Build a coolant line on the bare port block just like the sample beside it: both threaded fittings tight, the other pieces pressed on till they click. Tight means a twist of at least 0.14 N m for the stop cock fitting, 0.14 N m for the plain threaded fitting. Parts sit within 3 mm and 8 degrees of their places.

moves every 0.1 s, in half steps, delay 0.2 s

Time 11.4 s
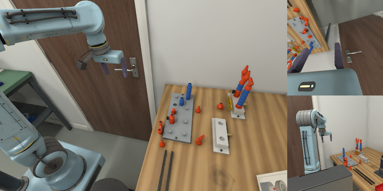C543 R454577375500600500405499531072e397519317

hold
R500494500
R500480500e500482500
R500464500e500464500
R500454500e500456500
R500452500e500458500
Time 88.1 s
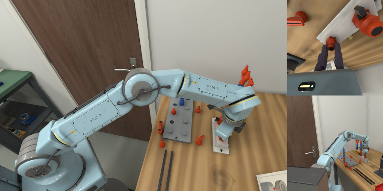C543 R568640337500600499585500553018e490566338

R500500492500604498500
R497500493500606498500
R497500493499604498500
R495500495499604498500
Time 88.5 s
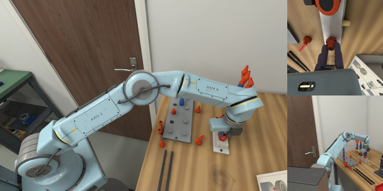C543 R568640336499600500597501476018e490568340

R495500495499606498500
R495500497499604498500
R492500498499604498500
R492500498499606498500
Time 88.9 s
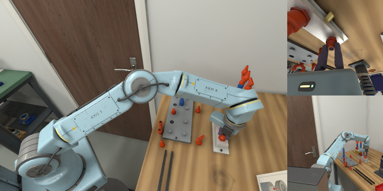C543 R567640334499600500552501414018e489568342

R492500500499604498500
R493500503499604498500
R493500503499600498500
R495500505498598500500
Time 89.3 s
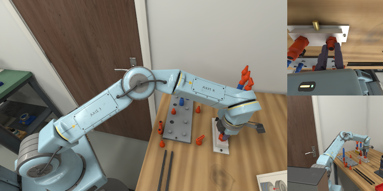C543 R565640334499600501475500403018e488568346

R495500505498598500500
R497500505498598500500
R497500505498592500500
R499500506498572500500
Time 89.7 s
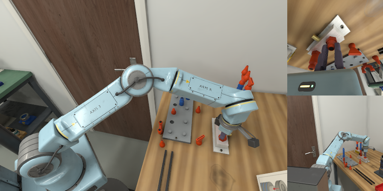C543 R564640335500600500415500447018e487569349

R499498504498548500500
R500498502498524500500
hold
hold
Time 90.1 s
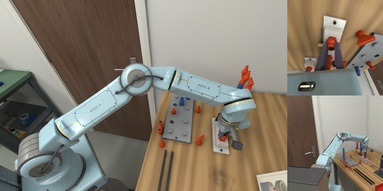C543 R564640336500600500400500491018e486570350

R500498500500500500500
hold
R500498500500500500510
R498498500500500500508
R496500499500492500500
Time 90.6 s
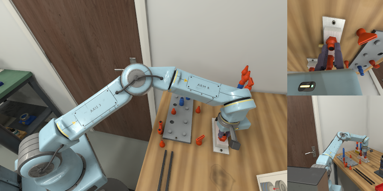C543 R564640336500600500400500493021e486570350

R495500497500476500500
R497500493500450500500e498486489
R500500492500422500500
R505502489501406502500
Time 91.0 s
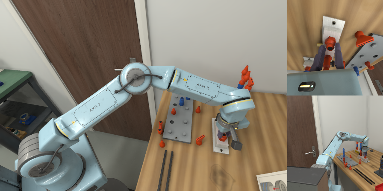C543 R563640335500600499404500473026e486568350

R508500492501402502500
R508500492500398502500
R510498494500398500500
R511500496502398500500
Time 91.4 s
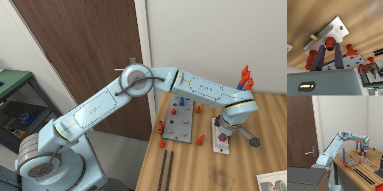C543 R564640333500600499448499415026e487567346

R511502496501396502500
R510502500500394502500
R511500505500396502500
R511500505500396502500
